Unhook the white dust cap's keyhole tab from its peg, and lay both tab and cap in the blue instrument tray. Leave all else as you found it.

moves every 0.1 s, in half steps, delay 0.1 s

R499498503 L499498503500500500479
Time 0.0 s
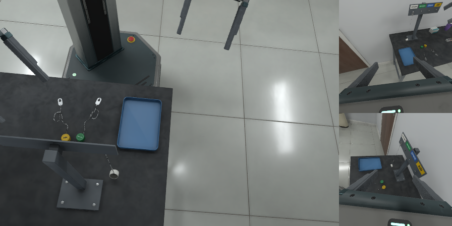C565 R431647325560567456455482413128e316631384 L536655378475565429403488523128e601659476

L497498499498502501500
L494496490497504503470
L482494473496510506500
R502498504 L469490452493518509479
L455488430488526514500
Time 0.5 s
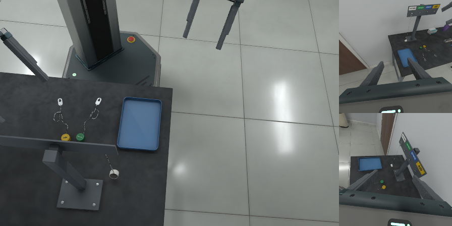C565 R431647325560567456455482413128e316631384 L534654375470564429405486527065e600661473

L445486410485530517480
L437484401481530521500
L428486396476528521500
L437488416479520517500e465528447
L459492448485512511500e495484483
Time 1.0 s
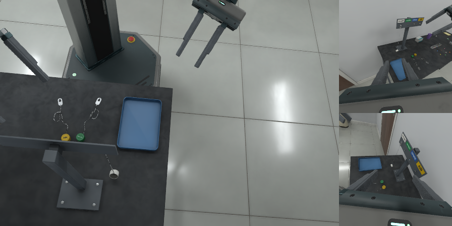C565 R431648325560567456455482413128e316631384 L521652356449550430414479547045e592669460

Le523442514
Le537416532
Le540402539
Le535396537
Le530392535
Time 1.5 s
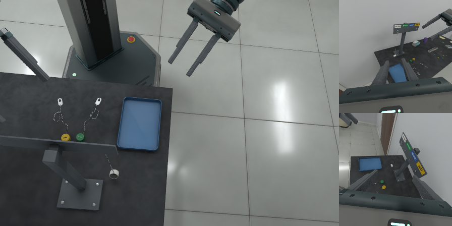C565 R431647325560567456455482413128e316630384 L519652353446547430416478550045e598654465

Re501502497 Le519396531
Re501500497 Le515394526
L502496504e507394521
Re501498497 Le505396522
Le499398518
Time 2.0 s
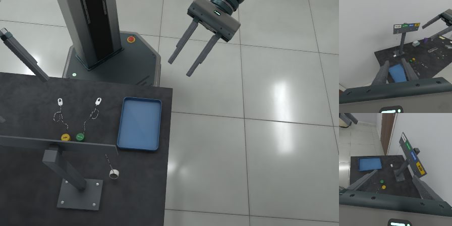C565 R431648325560567456455482413128e316631384 L519652353446547430416478550045e601633470

Le493398514
Le487400510
Le481402506
Le478406505
Le477416503
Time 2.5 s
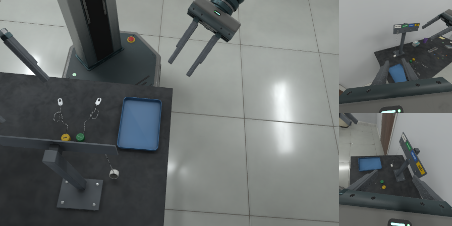C565 R431647325560567456455482413128e316631384 L519652353446547430416478550045e599614473

Le476424499
L502498504e476434499
Le477442497
Le477448497
Le481458495
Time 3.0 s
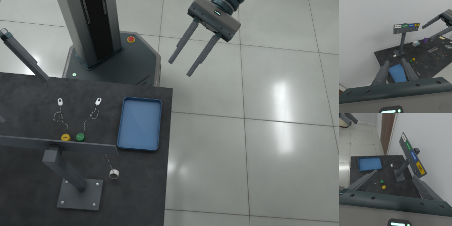C565 R431647325560567456455482413128e316631384 L519652353446547430416478550045e594600473

Le481464495
Le483470496
Le485474495
Le485476495
Le487478495
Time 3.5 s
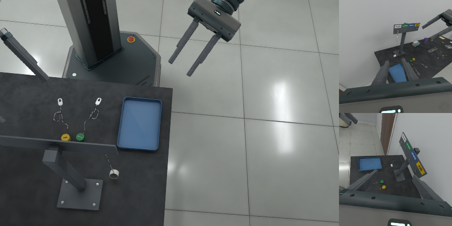C565 R431647325560567456455482413128e316631384 L519652353446547430416478550045e591593473

hold
L489496489496500502483e489492483
L464496456487500505500
L436492425475498508500
L414492404466490508500
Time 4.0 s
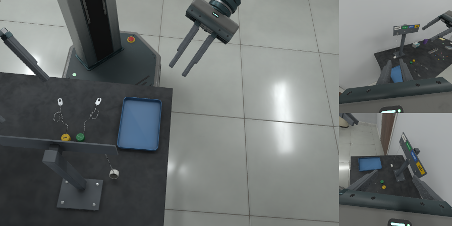C565 R431647325560567456455482413128e316631384 L516651349446544428416479550028e589592471

L405490399463480505500
L403492408461472501500
L405494418462466498500
L411496427464462498500
L418496433467458494500
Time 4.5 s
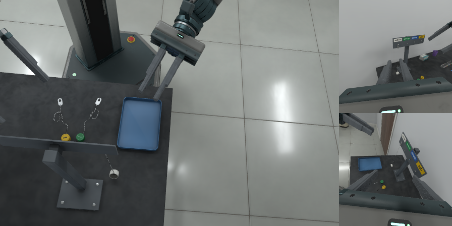C565 R431647325560567456455482413128e316631383 L496651329459522412409489540028e572593445

L421496436469456493500
L424494438473456492500
L430494442475458493500e363528397
L439494448478464494500e398554413
L455496454483472496500e437570433
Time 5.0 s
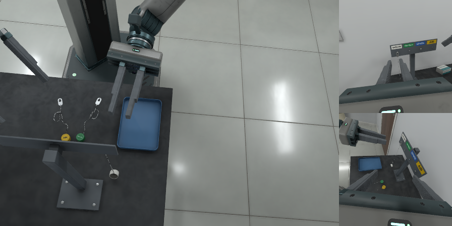C565 R431647325560567456455482413128e316631383 L481650316485506401401498515028e546595424

L471496462488482498500e465568452
L486496471493490499500e481548471
L492496482e491528484
Le494514492
hold
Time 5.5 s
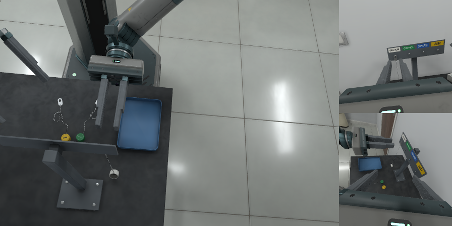C565 R431647325560567456455482413128e316631383 L477650310493502400400500507028e542603418

L501496502500500500500
hold
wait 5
L500496504
L500496506
hold
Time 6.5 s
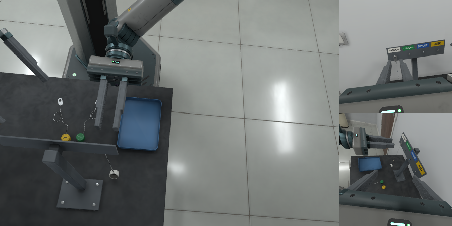C565 R431647325560567456455482413128e316631383 L477650310493502400400500507028e541603418

hold
hold
L500496489
L499498477
L500498463
L497500458e494534485
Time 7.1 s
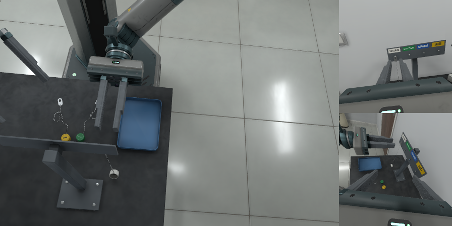C565 R431647325560567456455482413128e316631383 L477650309493502400400500507028e541604418

L497498458e498540486
L499498461e501542487
L500496470e497532488
L499498477
L499496483
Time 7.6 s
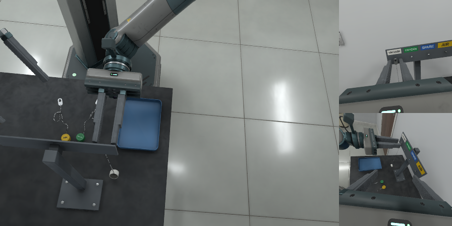C565 R431647325560567456455482413128e316631383 L477650300493502400400500507028e540610415

L499498487
hold
hold
hold
hold
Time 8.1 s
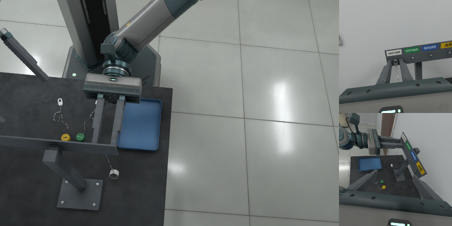C565 R431647325560567456455482413128e316631383 L477650297493502400400500507028e540611414

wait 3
L500496504500500500492
hold
L500496504500500500492
L501498502500500500492
L501498502500500500493
hold
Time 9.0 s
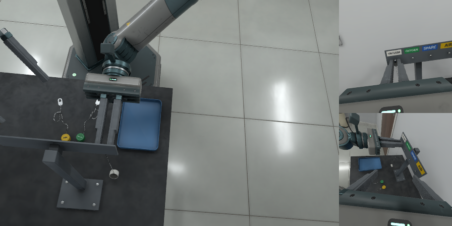C565 R431647325560567456455482413128e316631383 L476650297493502400400500507014e540611414

hold
L502498504500500500494
hold
hold
L500494504
L500490504
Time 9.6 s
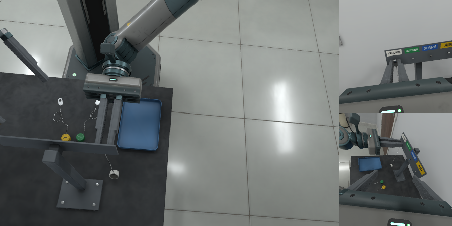C565 R431647325560567456455482413128e316631383 L476650297493502400400500507014e540611414

L500488504
L500488504
hold
hold
hold
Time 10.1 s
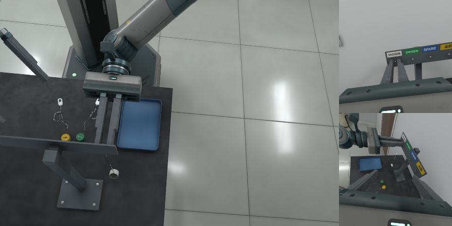C565 R431647325560567456455482413128e316631383 L476648298493502400400500507014e540610415

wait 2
L499496503
hold
L500494504
L500496506
L500496511
L501498513
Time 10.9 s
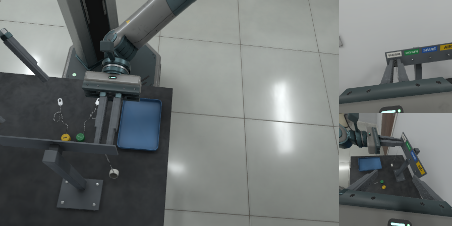C565 R431647325560567456455482413128e316631383 L476648298493502400400500507014e540610415

L502496514
L502496514
L501496517
L500498520
L504498524506500500500
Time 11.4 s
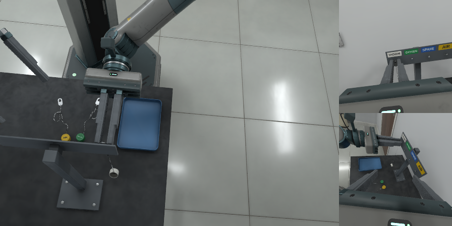C565 R431647325560567456455482413128e316631383 L477648300493502400400500507014e541609415

L508496529513500499500
L515494537525500498500
L520494543534500499500
L525494555540500498500
L528494562545500499500
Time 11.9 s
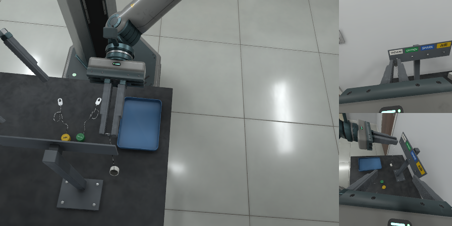C565 R431647325560567456455482413128e316631383 L480648307493518402400500507014e543597421

L532492565545500499500
L533492569545498499500
L533492569545498499500e462378570
L533494569545498499500
L532492560544500497500
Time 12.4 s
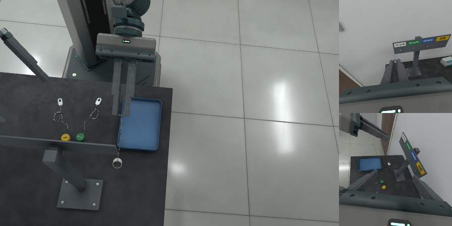C565 R431647325560567456455482413128e316631383 L486647318494543410400500506014e542580431

L526492552542500497500e421402559
L521490541536500498500e432430544
L516492532530498500500e455458527
L509494522520498500500e476478515
L504496516512500502500e489492505
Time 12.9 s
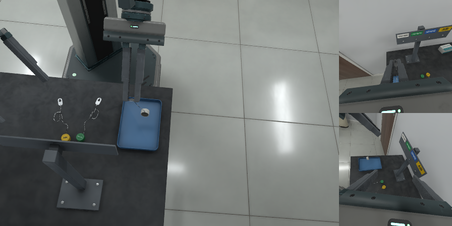C565 R431647325560567456455482413128e316631383 L491646327496566425400500506014e530561444

hold
hold
hold
hold
hold
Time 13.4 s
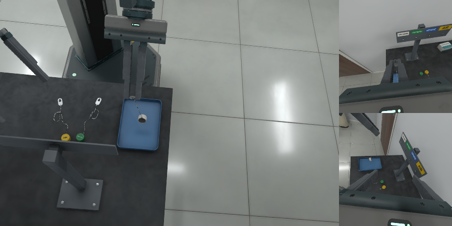C565 R431647325560567456455482413128e316631383 L491646328495567426400500506014e530560444

hold
hold
hold
hold
hold
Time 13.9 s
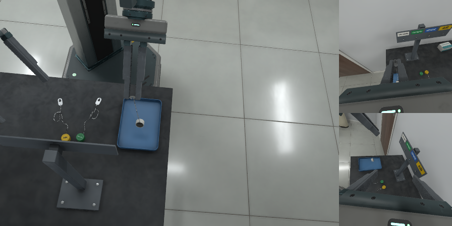C565 R431647325560567456455482413128e316631383 L491646328495567426400500506014e530560444

hold
hold
hold
hold
hold
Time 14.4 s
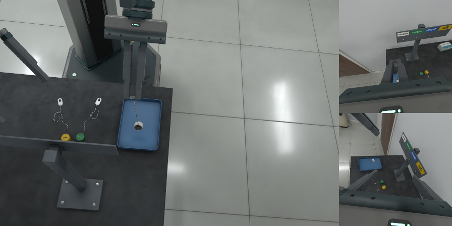C565 R431647325560567456455482413128e316631383 L491646328495567426400500506014e530560444

hold
hold
hold
hold
hold
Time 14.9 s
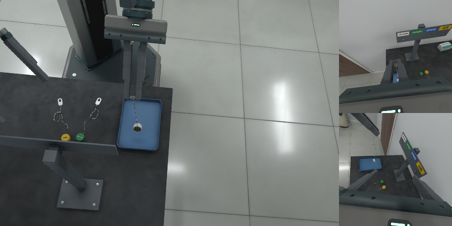C565 R431647325560567456455482413128e316631383 L491646328495567426400500506014e530560444

hold
hold
hold
L499512509502500499500
L500526515e514514488
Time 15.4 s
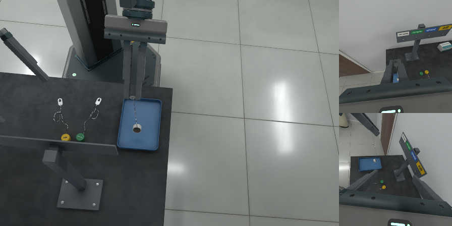C565 R431647325560567456455482413128e316631383 L491646328495567426400500506014e530560444

L500540522e530526483
L502546525503500501500
L503550527504500500500
L503554527
R499496503 L502566525504500500500
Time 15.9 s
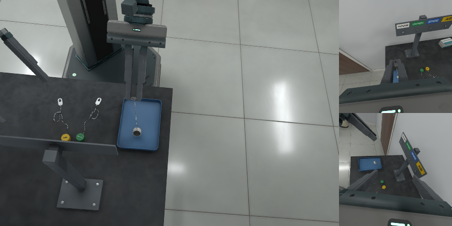C565 R431647325560567456455482413128e316631383 L491655332495569428400500506014e535564442

L500582522506500500500
L505604522508500499500
L506622524508500499500
L508634529508500499500
L509638533508500499500
